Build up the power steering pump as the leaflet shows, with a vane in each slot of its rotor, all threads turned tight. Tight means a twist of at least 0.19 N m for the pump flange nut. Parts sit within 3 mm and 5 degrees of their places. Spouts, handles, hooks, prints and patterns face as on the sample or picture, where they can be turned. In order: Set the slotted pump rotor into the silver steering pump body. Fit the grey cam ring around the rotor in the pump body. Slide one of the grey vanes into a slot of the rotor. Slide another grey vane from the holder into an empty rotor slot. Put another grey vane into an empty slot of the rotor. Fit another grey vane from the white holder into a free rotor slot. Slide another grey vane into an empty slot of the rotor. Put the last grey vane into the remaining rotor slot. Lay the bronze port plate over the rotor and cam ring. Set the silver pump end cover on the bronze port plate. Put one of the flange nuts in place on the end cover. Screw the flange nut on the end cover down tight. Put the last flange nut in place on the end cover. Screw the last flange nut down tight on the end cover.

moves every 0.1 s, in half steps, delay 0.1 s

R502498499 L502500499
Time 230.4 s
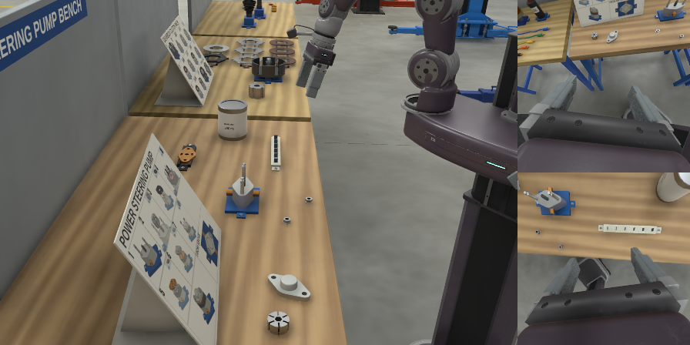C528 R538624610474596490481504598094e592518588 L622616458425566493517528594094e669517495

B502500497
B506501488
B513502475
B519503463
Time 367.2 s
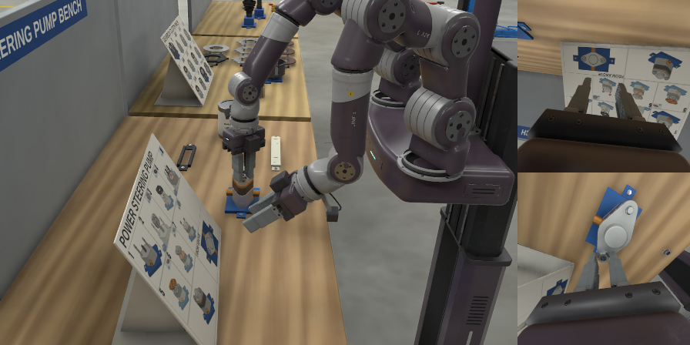C528 R496659545501600500574500567022e537548561 L499646478425564515480500402046e550541472

R501498502501480502500
hold
R501498502498508501500
R500498500498546501500
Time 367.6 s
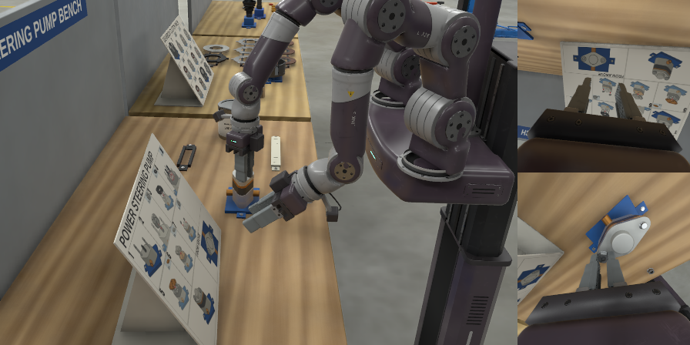C528 R496659545501600501552499585017e537548561 L499647478425564515480500402046e550541472

R499498498500588500500
R496498498498606501500
R496498498498610501500
R494498499498610501500
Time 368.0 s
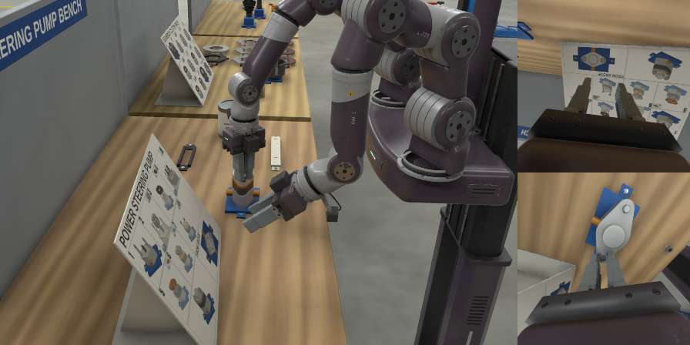C528 R496659544501600500593499536017e537548561 L499646478425564515480500402046e550541472

R494498499498610501500
R494498502498610501500
R494498502498610501500
R494498505498610501500
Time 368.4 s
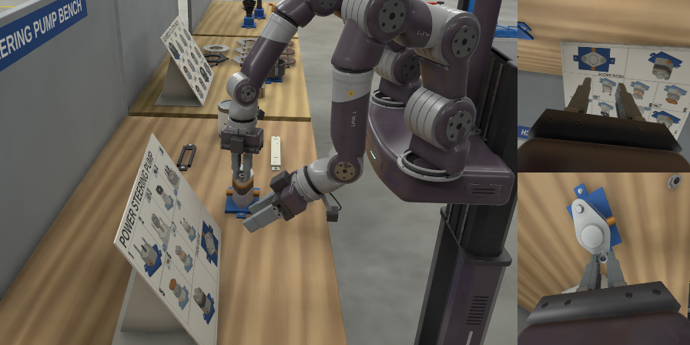C528 R495659544500600500593500464017e536548561 L499646478425564515480500402046e550541472

R494498505498600501510
R495498504498564501505
R503500503500514500500
R506500501500456500500
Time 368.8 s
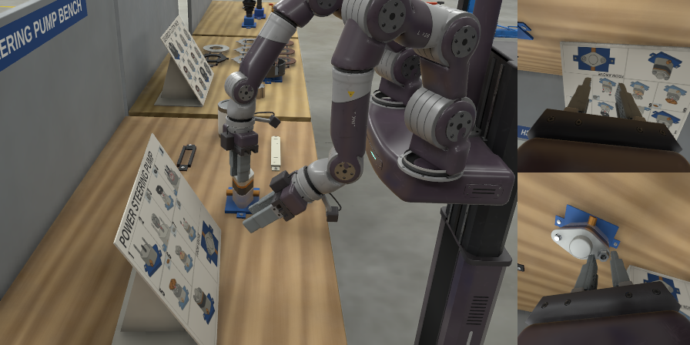C528 R493659545500600500549500413022e536549562 L499647478425564515480500402046e550541472

R509498498500412500500
R509498498500392500500
R509500498500390500500
R507500499501390502500
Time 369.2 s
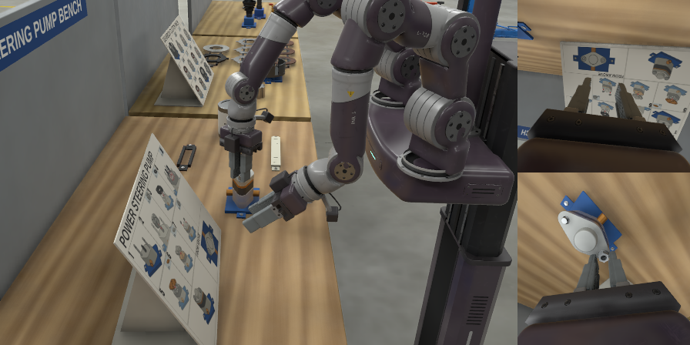C528 R494659544500600500587500451022e536549561 L499646478425564515480500402046e550541472

R507498502501390502500
R508498504500390500500
R508498504500390500500
R507498505501392502500
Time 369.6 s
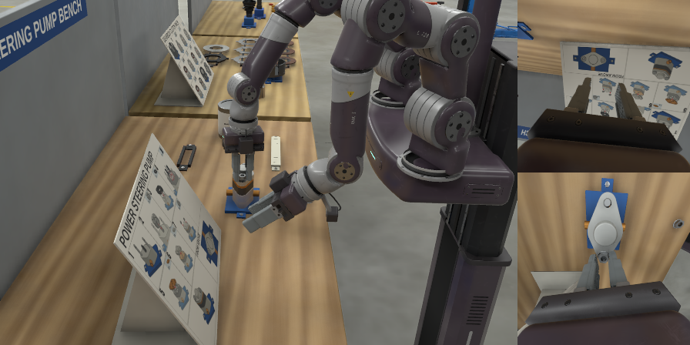C528 R495659544501600500595499532022e537548561 L499647478425564515480500402046e550541472

R505498506501400502500
R504498505500436500500
hold
hold
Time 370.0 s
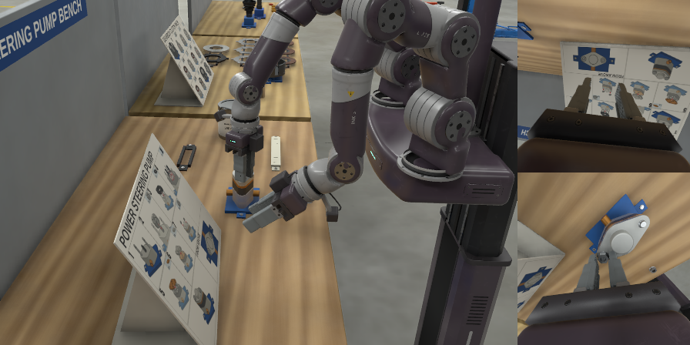C528 R496659545501600500553499585022e537548561 L499646478425564515480500402046e550541472

R503498500
hold
hold
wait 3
R503498500500500500478
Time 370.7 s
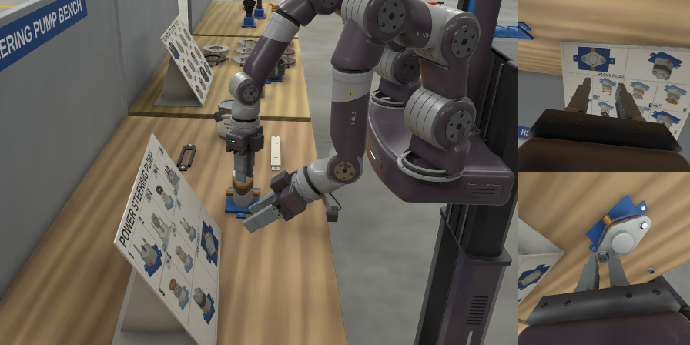C528 R496659545501600500552499585022e537548561 L499647478425564515480500402046e550541472

hold
hold
hold
R503498500500524500500
R499498498498568501500
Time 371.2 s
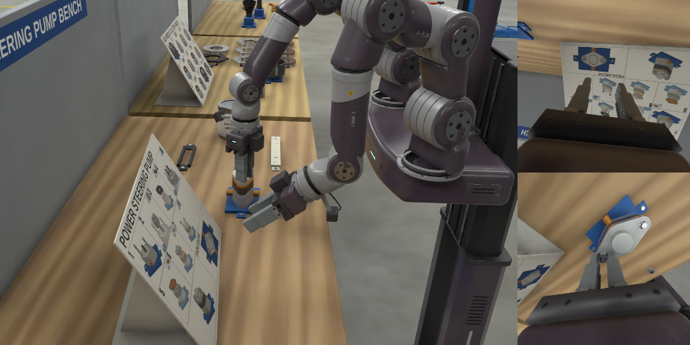C528 R496659545501600500552499585017e537548561 L499646478425564515480500402046e550541472

R497498497498600501500
R497498497500608500500
R496498498498610501500
R496498501498610501500
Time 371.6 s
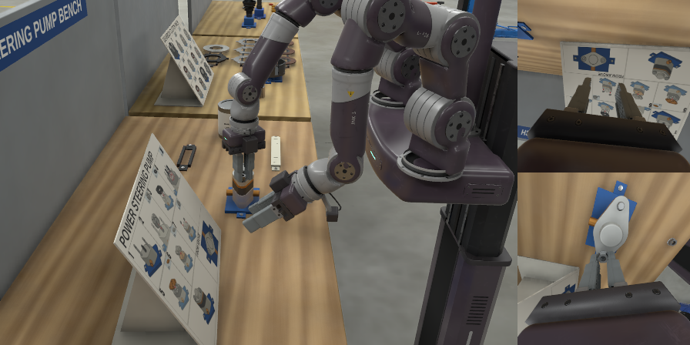C528 R496659544501600501594499535017e537548561 L499646478425564515480500402046e550541472

R496498501498610501500
R494498502498610501500
R495498504498608501500
R497498505498610501500
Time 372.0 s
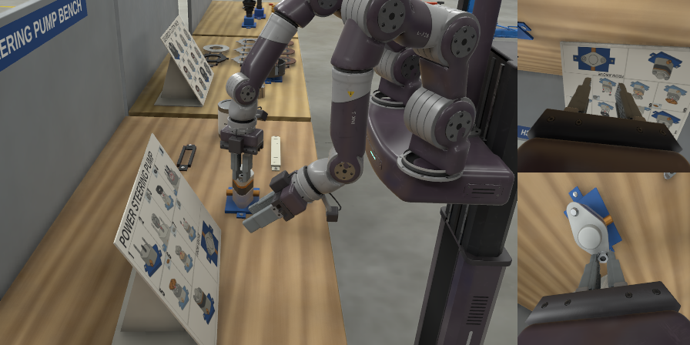C528 R495659544501600500589500454017e536549561 L499646478425564515480500402046e550541472

R498498504498584501510
R500498503498540501505
hold
hold
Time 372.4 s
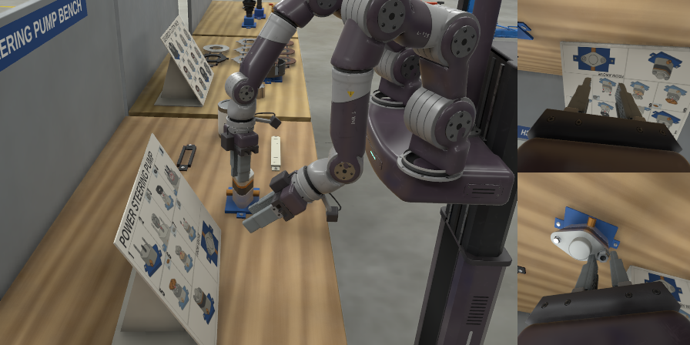C528 R494659545500600500548500412022e536549562 L499647478425564515480500402046e550541472

R503498500500474500500
R504498499500430500500
R506500498500400500500
R507500497501392502500
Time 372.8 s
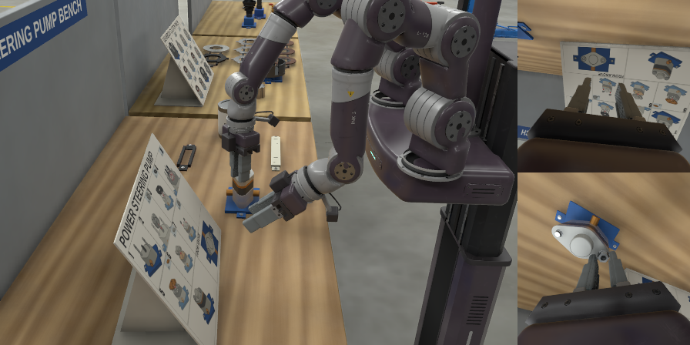C528 R494659545500600500575500434022e536549561 L499647478425564515480500402046e550541472

R509498498501390502500
R508498501500390500500
R508498504500390500500
R508498504501390502500
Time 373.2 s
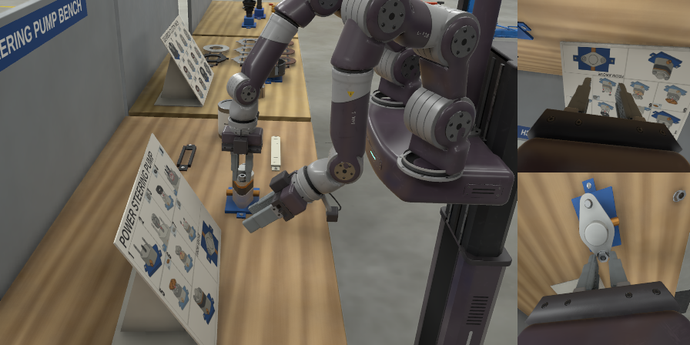C528 R495659544500600500600500501022e537549561 L499647478425564515480500402046e550541472

R507498505501390502500
R507498505500392500500
R507498505500416500478
R504500505500460500500
